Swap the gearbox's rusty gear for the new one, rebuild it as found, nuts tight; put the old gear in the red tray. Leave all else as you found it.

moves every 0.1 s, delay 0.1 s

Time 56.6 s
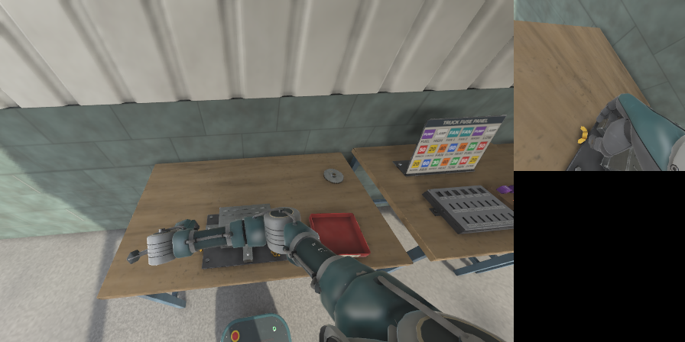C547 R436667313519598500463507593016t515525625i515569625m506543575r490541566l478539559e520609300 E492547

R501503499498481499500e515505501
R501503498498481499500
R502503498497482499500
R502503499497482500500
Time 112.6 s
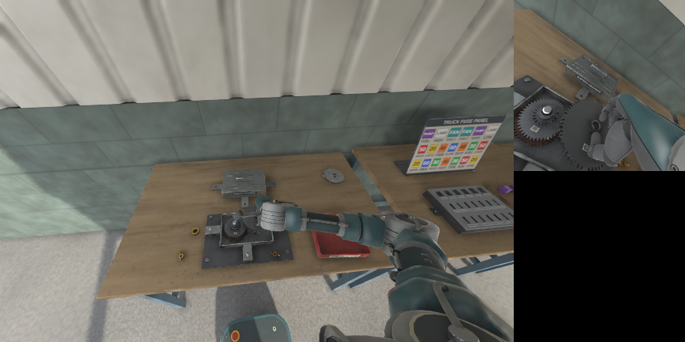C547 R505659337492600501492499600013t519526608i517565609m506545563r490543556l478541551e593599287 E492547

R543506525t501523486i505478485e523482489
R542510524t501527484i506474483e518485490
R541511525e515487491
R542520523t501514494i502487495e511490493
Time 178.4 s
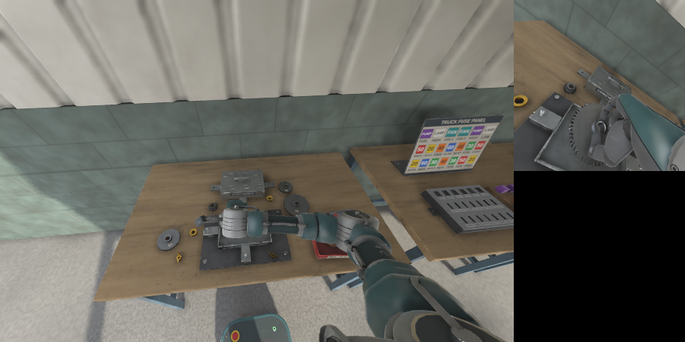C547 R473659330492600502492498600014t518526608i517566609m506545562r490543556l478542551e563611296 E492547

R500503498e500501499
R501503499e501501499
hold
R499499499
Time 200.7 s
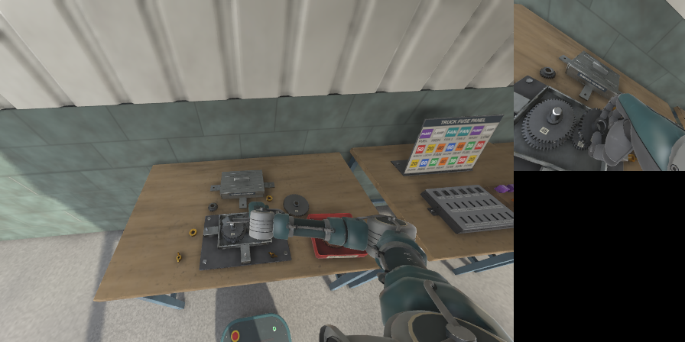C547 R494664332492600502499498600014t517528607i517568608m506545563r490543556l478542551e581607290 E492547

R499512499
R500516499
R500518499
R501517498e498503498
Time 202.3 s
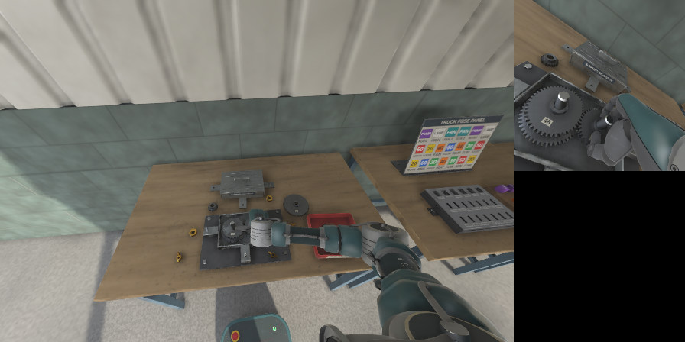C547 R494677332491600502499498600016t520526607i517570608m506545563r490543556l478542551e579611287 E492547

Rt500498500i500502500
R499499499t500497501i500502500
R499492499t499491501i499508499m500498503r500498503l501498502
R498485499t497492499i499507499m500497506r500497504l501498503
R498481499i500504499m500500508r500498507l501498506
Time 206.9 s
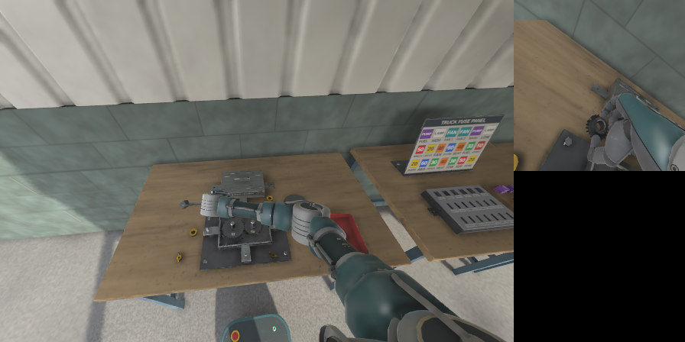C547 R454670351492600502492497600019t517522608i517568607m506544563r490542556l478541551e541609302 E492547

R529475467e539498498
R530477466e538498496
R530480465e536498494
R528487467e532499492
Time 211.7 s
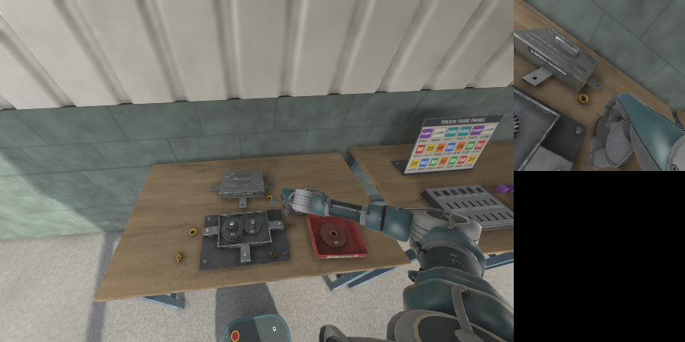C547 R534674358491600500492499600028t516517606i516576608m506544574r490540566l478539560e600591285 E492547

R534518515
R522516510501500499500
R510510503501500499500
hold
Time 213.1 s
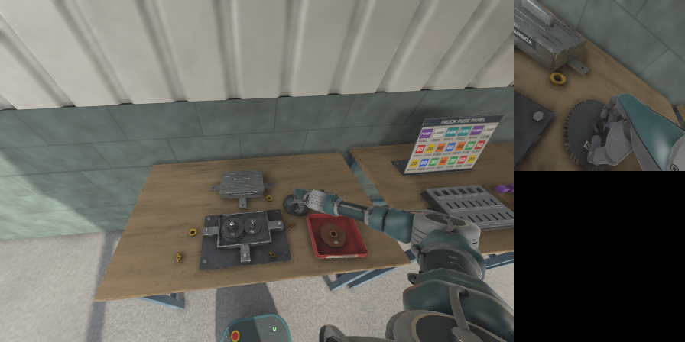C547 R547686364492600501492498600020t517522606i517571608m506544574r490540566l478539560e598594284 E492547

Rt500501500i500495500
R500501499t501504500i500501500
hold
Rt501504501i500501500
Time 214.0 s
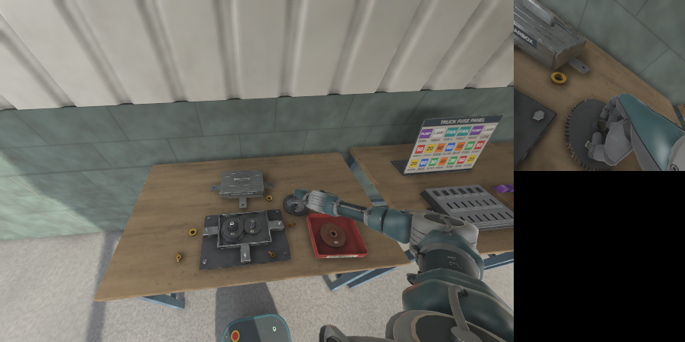C547 R547686365492600501492498600015t517526606i517569608m506544574r490540566l478539560e598594285 E492547

Rt503524489i505478487
Rm500500497r500500497l501500497
Rt503525489i504477487m500500497r500500497l501501497
Rm500500497
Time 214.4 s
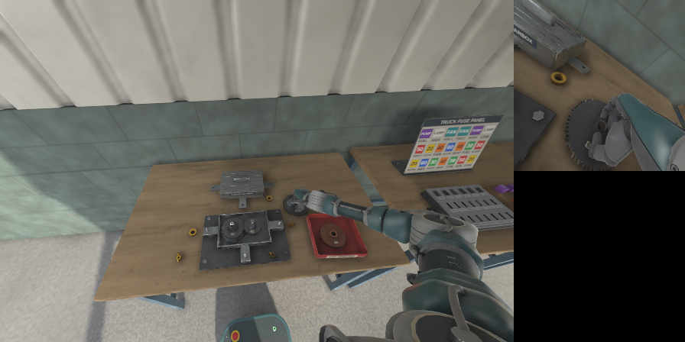C547 R547686364492600501491498600014t517527606i517568608m506544571r490540562l479539556e598594285 E492547

Rt503524488m500500497r500500497l500500498
Rm500500497l500500498
Rm500500497r500501497l500500498
hold
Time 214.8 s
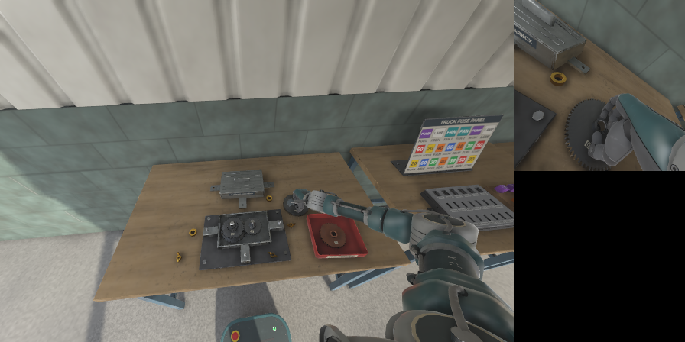C547 R547686365492600501492498600013t518528606i518568608m506544567r490540559l479540553e598594285 E492547

Rm500500497r500501498l500501499
R499499498
R499497498
R499495498i504476486m500501499r499501499l500501499
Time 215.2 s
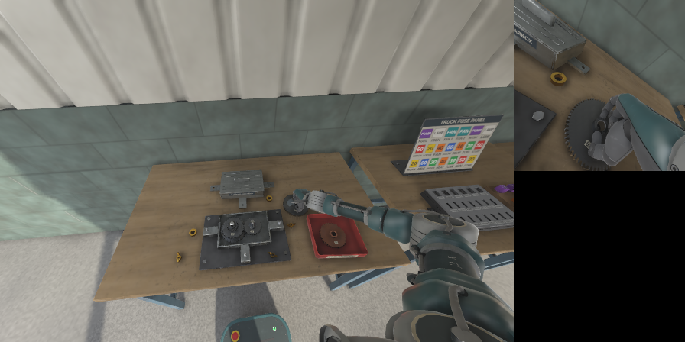C547 R547686364492600501492498600013t518528607i518568608m506544563r490541557l479541552e598594284 E492547

R499492499
R499488499
R497483499t502524486i503477484r500502499
R490477495
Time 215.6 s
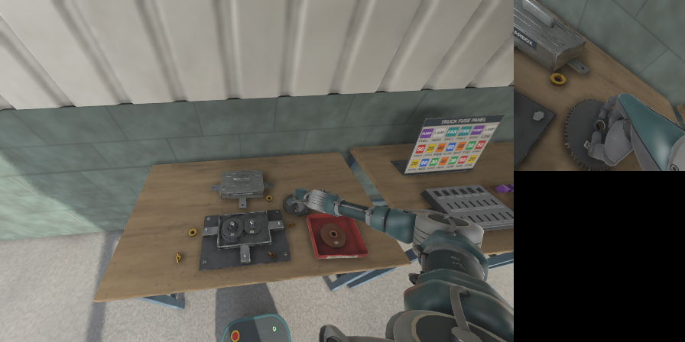C547 R546683363492600501492498600013t518528607i519568609m506545563r490542556l478541551e599592283 E492547

R482469489
R471467483e504492501
R464471478e500496503
R461476476e496501504
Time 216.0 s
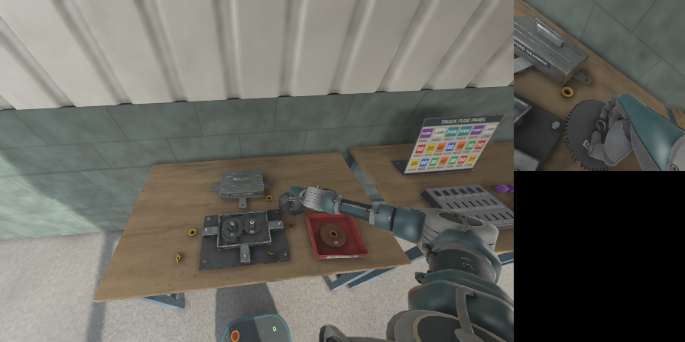C547 R536671357492600501492498600013t519528608i518568609m506545563r490543556l478541551e601589283 E492547

R460478476e494504505
R460480475e491506507
R459481475e488508508
R460482475e486509509
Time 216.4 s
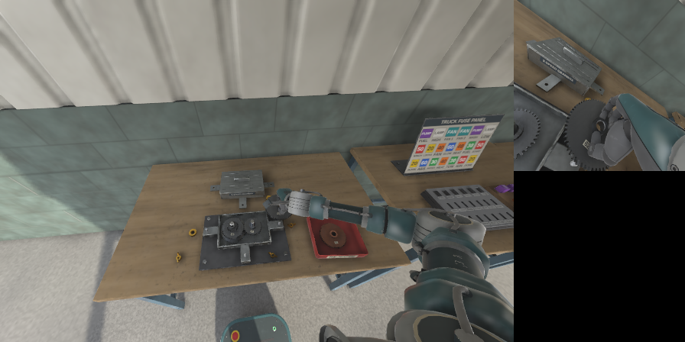C547 R519664347492600501492498600013t519528608i518568609m506545563r490543556l478541551e598593285 E492547

R459484474e483511511
R458485474e480513512
R459487475e476514512
R463492477e476514510
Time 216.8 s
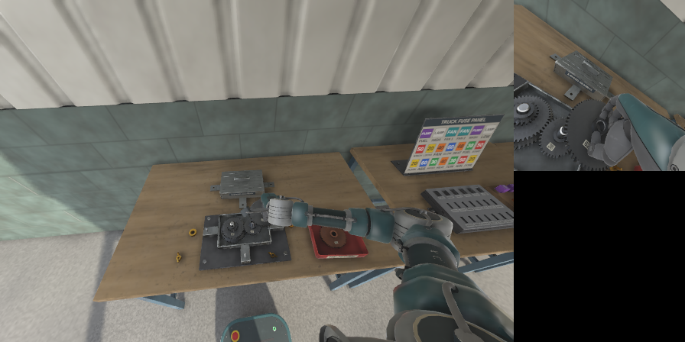C547 R502658336492600501492498600013t519528608i518568609m506545563r490543556l478541551e589598290 E492547

R469497480e479513507
R482501488e487508504
R494502495e496503501
R500503499e501500499
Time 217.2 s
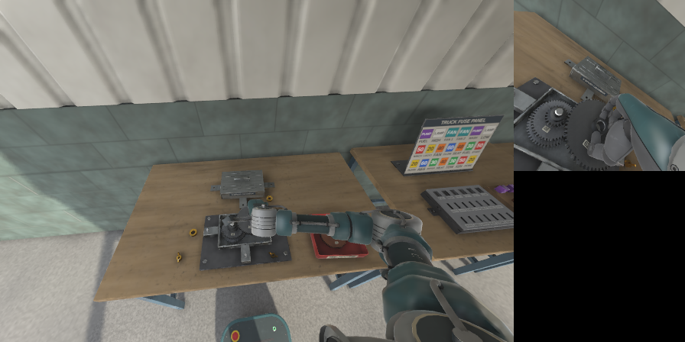C547 R494659331492600501492498600013t519528608i518567609m506545563r490543556l478541551e583603292 E492547

R500503499500500501500e501500499
Re501499500
hold
hold
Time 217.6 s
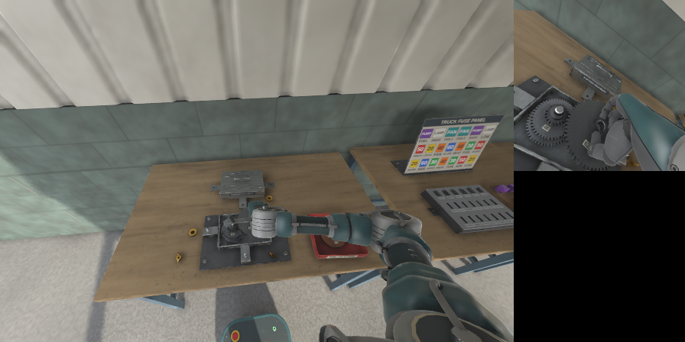C547 R494661331491600501492498600013t519528608i518567609m506545563r490543556l478541551e583603292 E492547

hold
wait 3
R500500500
R500504500500499500500
R500506499
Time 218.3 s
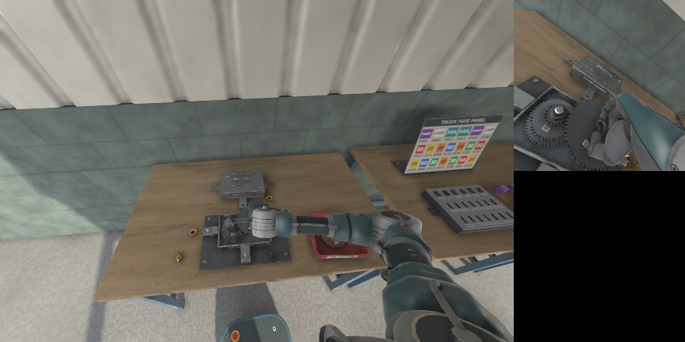C547 R494663332491600501491498600013t519528608i518567609m506545563r490543556l478541551e583603291 E492547

R500507499
R500509499
R500510499t500524485i504477485
R500509499
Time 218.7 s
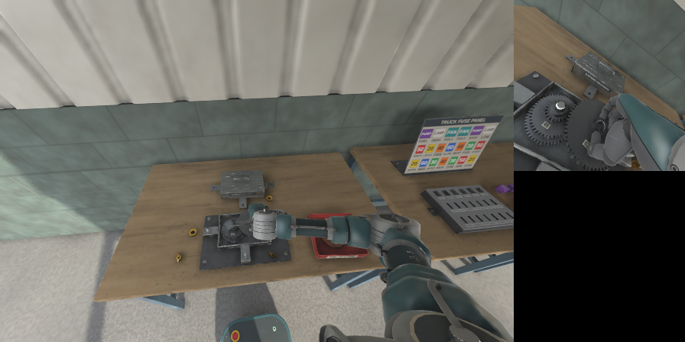C547 R494668332491600501491498600013t519528608i518568609m506545563r490543556l478541551e582605290 E492547

R500507499
R499505499
R499504499
hold
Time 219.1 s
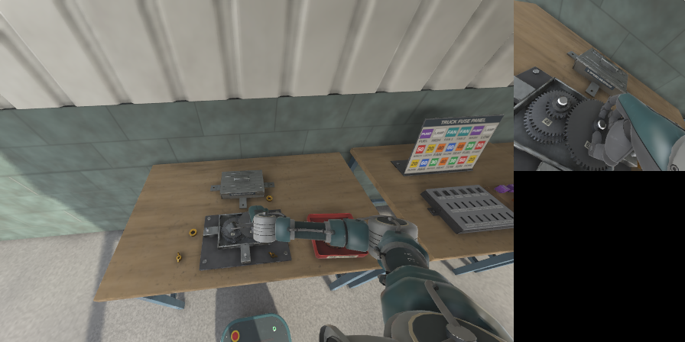C547 R494672332491600501491498600013t518528607i520568609m506545563r490543556l478541551e582607289 E492547

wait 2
R499501498t501513494i501487494
Rt500500501i500499500
Rt500499500i500501500
R500501499500500499500t500498500i500502500
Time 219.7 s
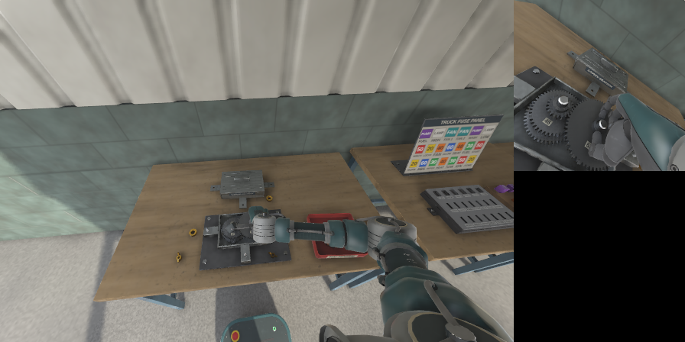C547 R494672332491600501491498600014t517527607i520568609m506545563r490543556l478541551e581607290 E492547

Rt500498500i500502500
R500499498t500497500i500503500
R499491498t499491501i499508499m500499504r500498503l500500502e503494504
R499482499t498491499i497507498m500498507r500499503l500499503
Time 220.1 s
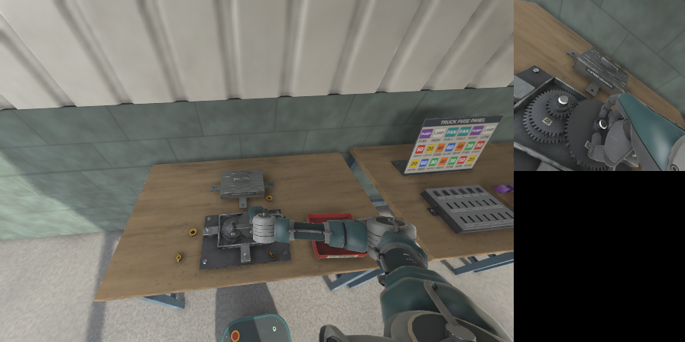C547 R494672332492600501491498600019t517524607i520572609m506545563r490543556l478541551e582606290 E492547

R499477500t498494499i497504499m500498508r500498506l501498506
R499478499t500498499m500500506r500499504
R499483499i499499500m500501505l500500503
R499488499r500500502l500500502
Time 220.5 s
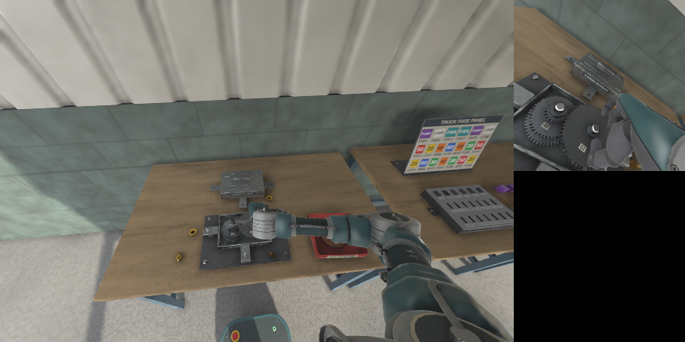C547 R494663332492600501491498600028t516517607i517577608m506543572r490541562l479539557e583603292 E492547

Rr500500502l500500502
Rr500500502
Rr500500502
Rl501500501
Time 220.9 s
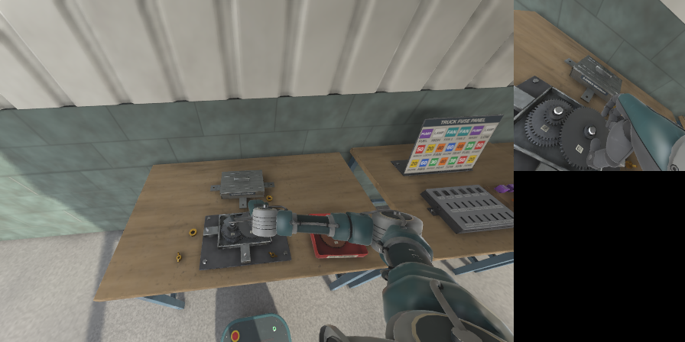C547 R494661332492600501491498600028t516517607i516576608m506544574r490541565l478539559e583603292 E492547

hold
Rt500499503i500503505m500500504r500499502
Rt503492512i500512514m499501520r500497512l501498506
R499499499t500482517i502523516m498522542r499506538l501500525
Rt498475513i504524510m498555545r497546554l497523545
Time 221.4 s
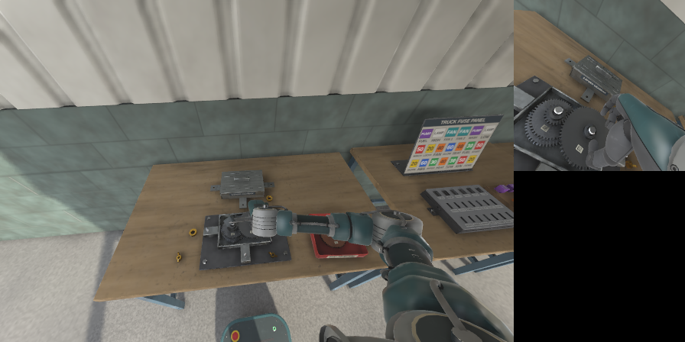C547 R494661332492600501491498600044t518509619i516590622m505546597r490538581l480537568e583603292 E492547

Rt498480505i505515503m499554529r498563542l490556539
Rt499489500m500539509r499552517l492558519
Rt499496499m500518500r500524500l496542497
Ri500501500r500512498l501518493
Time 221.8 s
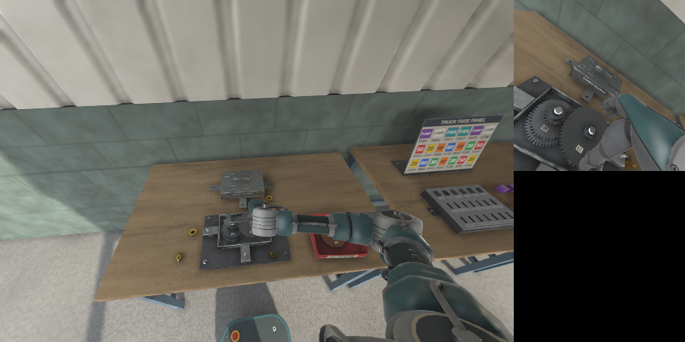C547 R494660332492600501491498600096t515489623i521604625m504604626r488600622l471599605e583603292 E492547

R500499500t499504501i500497501m500498499r500501499l501490503
R505495507t500509501i500491501m500489500r500492499l501489504
R510492518500500499500t500511501i500487501m500489500r500489500l500489503
R517495530501500498500t500512500i500489500m500488500r500489500l500497500e508485505
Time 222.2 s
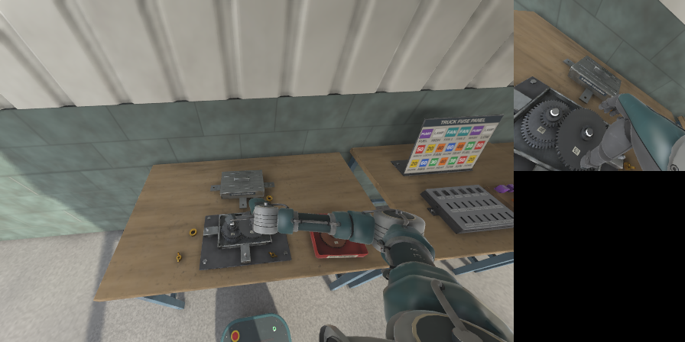C547 R497659336492600501491498600084t515497625i521595626m504596626r488595622l473585610e584601293 E492547

R521500537501500497500t500511500i500491500m500489500r500488500l499500499e507485506
R524506541501501497500t500511500i500490500m500488500r500488500l499502499e506488504
R523509541501501497500t500511500i500490500m500489500r500494500l499503498
R523513540501500497500t500504500i500492500m500495500r500495500l499504498
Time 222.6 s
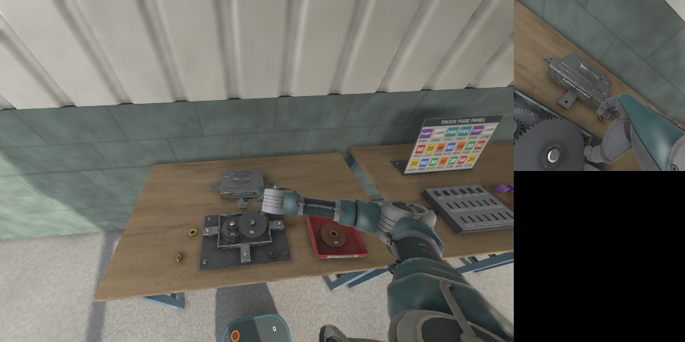C547 R507661353497600502492497600057t515510625i521583626m504582626r488582622l473582611e586596295 E492547

R522518537501500497500t500503500m500496500l499504498
R519525533t500499500i500500499m500499500l499509498
R515531526502500499500t500511499i500495499m500496499l499508498
R508531514t500501500i500499500m500499500l499505499e489509502
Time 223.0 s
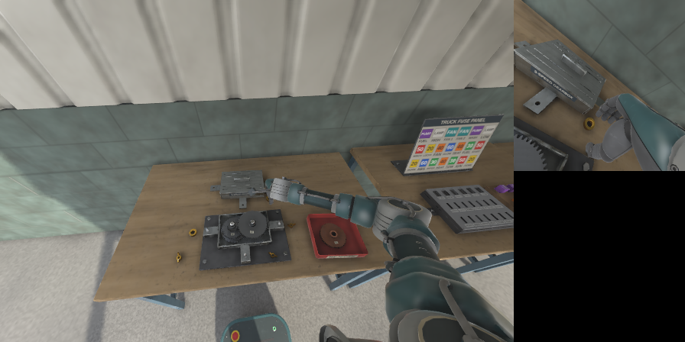C547 R515672368499600503491497600049t515514624i521578625m504578625r488579622l473587610e583598296 E492547

R502526503501500499500t500507500i500496500m500498500l500496499
R500515498t500497500i500502500m500501500l500492500
hold
R499499499
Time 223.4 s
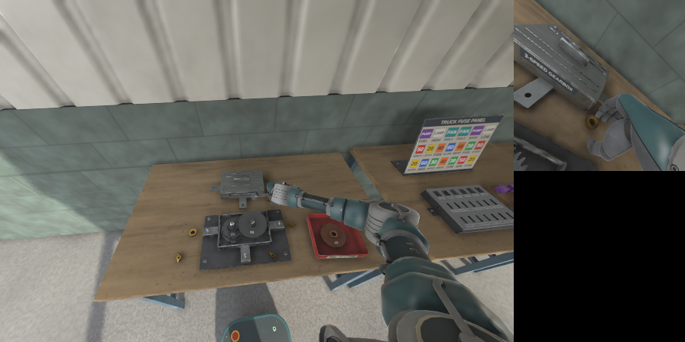C547 R516679369500600504491496600046t515516624i521577625m504578625r488579622l473581609e581600296 E492547

Rt500499500
hold
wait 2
R498498501500504500500
R497497503500509500500
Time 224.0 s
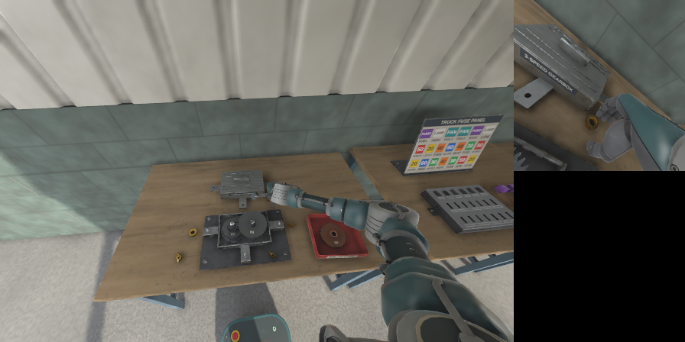C547 R516679370500600504493496600048t515515624i521578625m504578625r488579622l473581609e580600296 E492547

R495498505500513500500
R494499506500515500500
R495500505500513500500
R496501503500510500500
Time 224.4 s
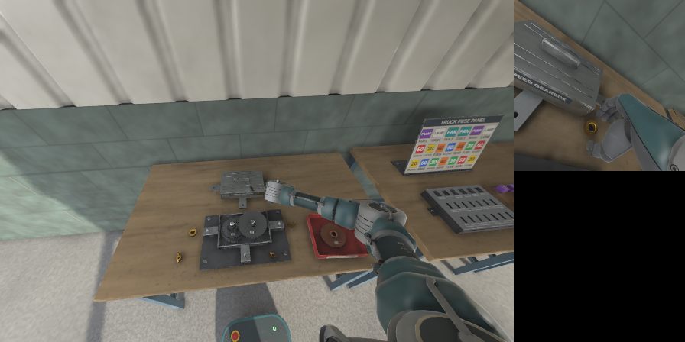C547 R514678372500600503513497599048t515515624i521578625m504578625r488579622l473581609e574603297 E492547

R498501501
hold
hold
hold
hold
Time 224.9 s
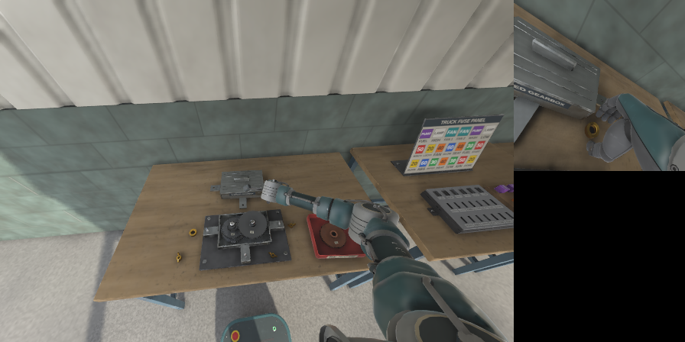C547 R514679373501600503517497598048t515515624i521578625m504578625r488579622l473581609e573604298 E492547

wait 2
R499507499t500505500i500495500m500495500r500495500l500496500
R499514499
R499513499t500505500i500495500m500495500r500495500l500495500
R499507499t500504500i500495500m500495500r500495500l500495500
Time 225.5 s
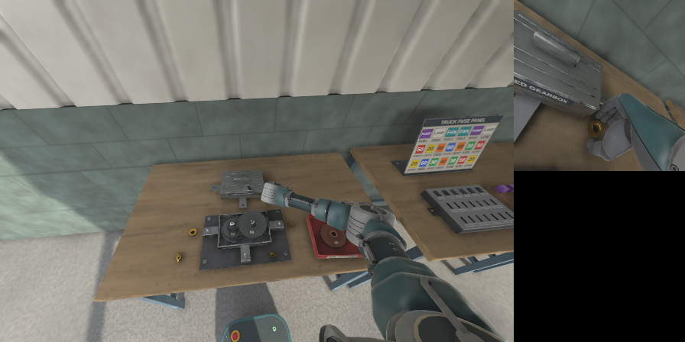C547 R513683373500600503517497598038t515520624i521573625m504573625r488574622l472576609e571606297 E492547

Rt500504500i500496500m500495500r500495500l500495500
Ri500495500m500495500r500495500l500495500
Rt501504500i500495500m500495500r500495500l500495500
Rt501505500i500496500m500495500r500495500l500495500
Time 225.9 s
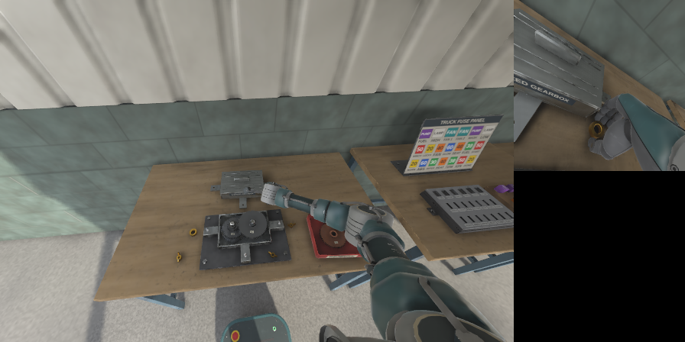C547 R513683373500600503517497598032t514521625i521568625m504567625r488568622l472570609e571606298 E492547

Rt501506500i500495500m500495500r500495500l500495500
Ri500495500m500495500r500495500l500495500
R501503499501501499500t501503500i500495500m499500500r500495500l500495500
Rt501508498i500499499m500499499r500495500l500495500
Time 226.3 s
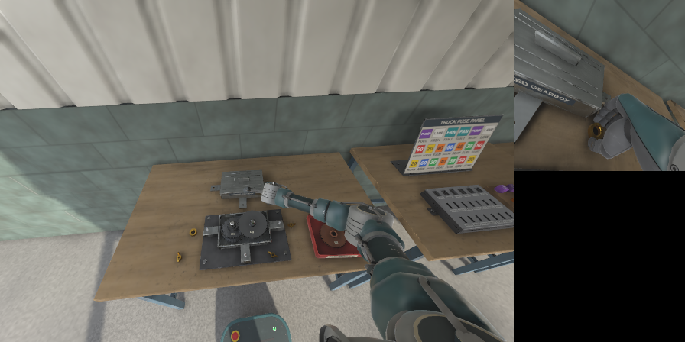C547 R513683373500600503518497598027t514521625i521563626m504563626r488562622l472564609e570606298 E492547

R500500499t502517496i500496498m500498498
R500497499t502525493i500492497m500495498
R500494499t502523494i500489497m500493498e503495503
R499488498t501520494i499487496m501492497
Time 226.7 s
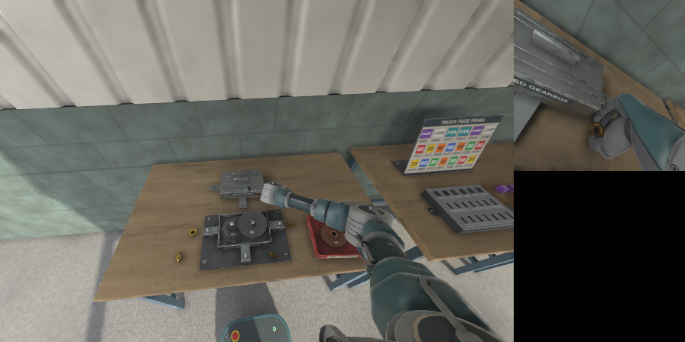C547 R514682373501600503518496598024t515526624i521565625m503565626r488559622l472561609e571605298 E492547

R499475498t501519495m501491497
R498463495500499500500
R492460484500497500500
R486463473500495500500
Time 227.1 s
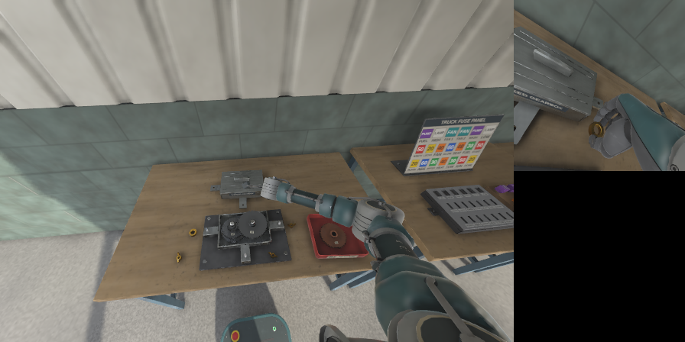C547 R512667368501600504515496599024t515526624i521564625m504565626r488559622l472561609e576601298 E492547

R482471464500494500500e512491498
R480477460500493500500
R479483458499492500500
R478487457499492499500
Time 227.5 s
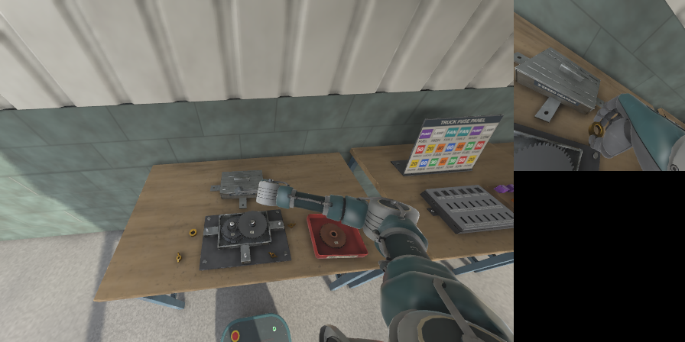C547 R504659354500600504506496600024t515526624i521564625m504565625r488559622l472561609e581599297 E492547

R478490456500492499500
R477494456500492500500e498504499
R480500461499493500500
R484505468499494500500
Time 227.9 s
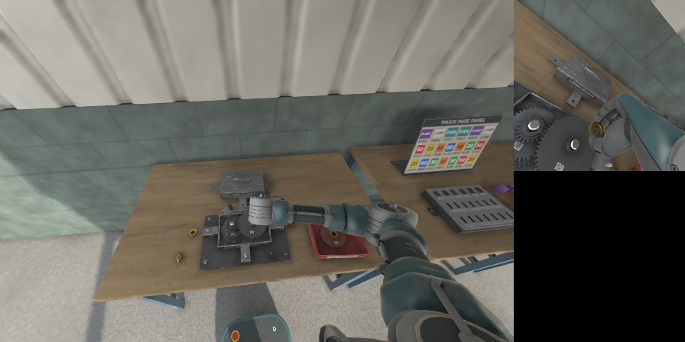C547 R496656336500600504495496600024t515526624i521564625m504565625r488559622l472561609e580601296 E492547

R490506481
R496506493
R499506499
R500506499t500520494
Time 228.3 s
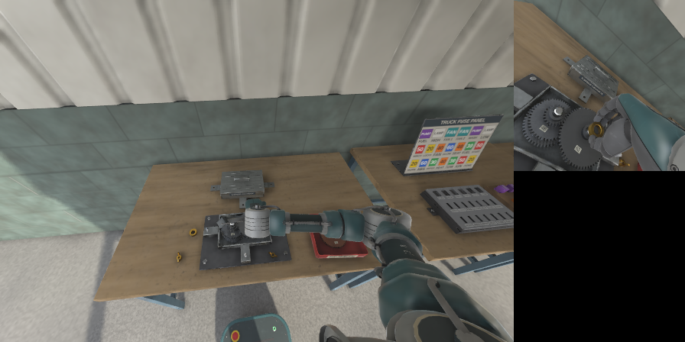C547 R494659332500600504492496600024t515526624i521564625m504565625r488559622l472561609e579603295 E492547

hold
hold
hold
hold
hold
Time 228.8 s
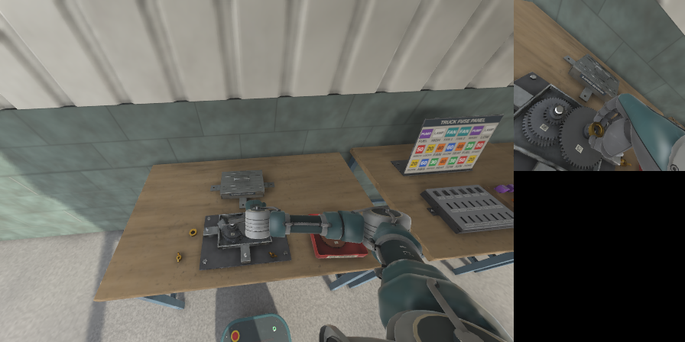C547 R494660332500600504492497600024t514526624i521564625m504565626r488559622l472561609e579604295 E492547

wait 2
R498502501
R498504502
R498507501
R499508499
R499509498
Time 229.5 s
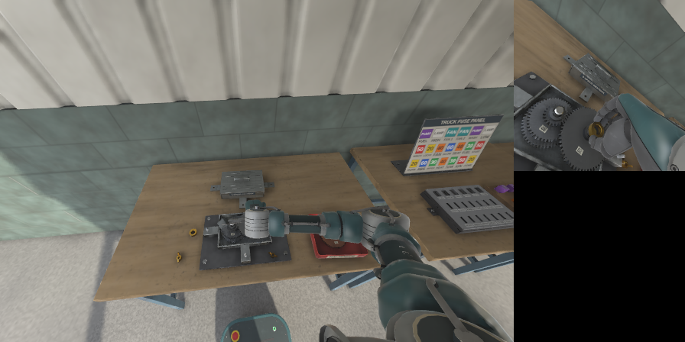C547 R493662333500600503492497600024t514526624i521564625m504565626r488559622l472561609e578605294 E492547

R499507499
R499504499
hold
Rt501519495m501491496
